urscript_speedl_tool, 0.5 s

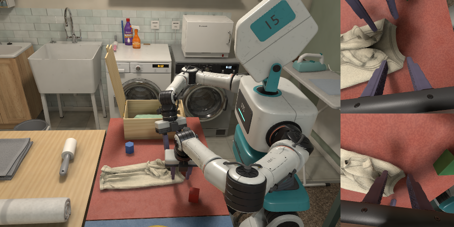R 43 736 904, 15 93 -33, 92 0 40, 46. L 64 744 794, -1 93 36, 100 0 3, 46. Base. Camera 773, 2 50 87, 100 -3 0

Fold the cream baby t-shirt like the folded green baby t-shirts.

speedl(in_tool([0.008, 0.000, 0.022, 0.00, 0.00, 0.00]), a=5) # right
rq_move(163) # right
speedl(in_tool([-0.004, 0.000, 0.015, 0.00, 0.00, 0.00]), a=5) # left
rq_move(163) # left
set_base([0.000, 0.000, 0.000])
